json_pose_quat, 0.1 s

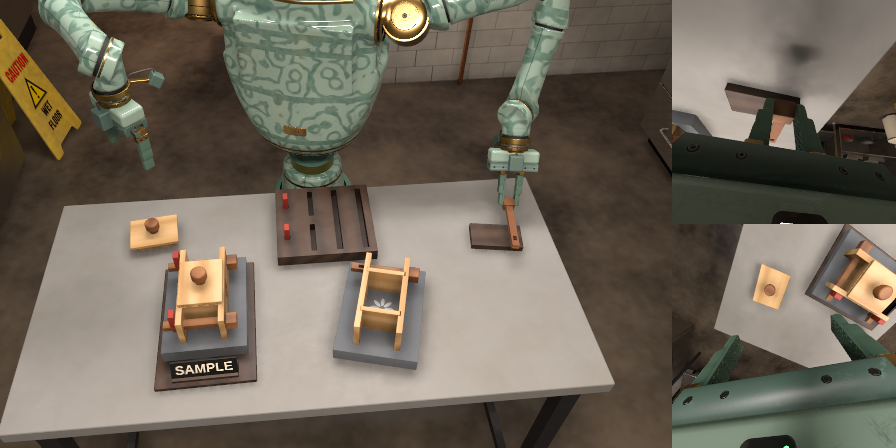R 481 -236 1169, 0 0 -100, 51 86 0, 110. L 191 541 918, 51 9 -85, -16 99 1, 25. Base. Camera 1300 371 1968, -66 -15 -74, -23 97 0
{"right": {"position": [0.481, -0.236, 1.169], "rotation": [0.000, 0.263, 0.965, -0.001], "gripper": 0.110}, "left": {"position": [0.191, 0.541, 0.918], "rotation": [0.269, -0.076, 0.960, 0.025], "gripper": 0.025}, "base": [0.000, 0.000, 0.000]}

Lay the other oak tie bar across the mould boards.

{"left": {"gripper": 0.000}, "base": [0.001, 0.004, -0.017]}
